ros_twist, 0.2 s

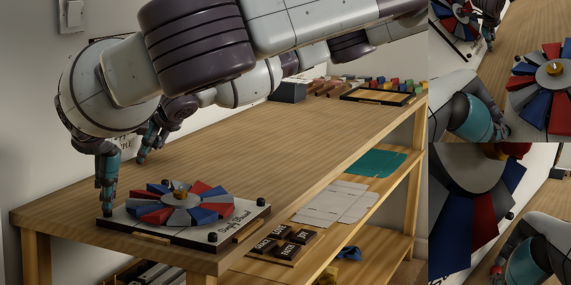R 884 96 21, 43 20 -88, 48 -88 3, 6, tips 22 38 153, 24 73 155, 9 54 85. L 618 435 52, 2 -2 -100, -71 70 -3, 0, tips 21 -48 153, 25 -66 155, 9 -55 93. Base. Camera -402 1255 531, 65 -72 -27, -74 -67 2

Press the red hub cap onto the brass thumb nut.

right_twist: {linear: {x: 0.000, y: 0.000, z: 0.000}, angular: {x: 0.00, y: 0.00, z: 0.00}}
right_gripper: {position: 0.000}
right_thumb: {thumb_x: 0.000, thumb_y: 0.000, thumb_z: 0.000}
right_index: {index_x: 0.000, index_y: 0.000, index_z: 0.000}
right_middle: {middle_x: 0.000, middle_y: 0.000, middle_z: 0.000}
left_twist: {linear: {x: 0.004, y: -0.001, z: -0.048}, angular: {x: 0.00, y: 0.00, z: 0.00}}
left_gripper: {position: 0.000}
left_thumb: {thumb_x: 0.007, thumb_y: -0.051, thumb_z: -0.019}
left_index: {index_x: 0.015, index_y: 0.062, index_z: -0.024}
left_middle: {middle_x: 0.000, middle_y: 0.000, middle_z: -0.013}
cmd_vel: {linear: {x: 0.000, y: 0.000}, angular: {z: 0.00}}
